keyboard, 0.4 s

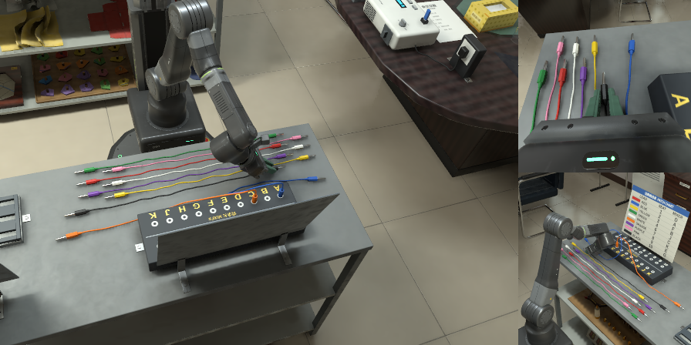R 181 1213 949, 67 69 25, 35 0 -94, 14. Base. Camera 1232, 9 79 60, 99 -12 0

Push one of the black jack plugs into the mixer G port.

> a6 r42 s1 k3 q7 j6 x14
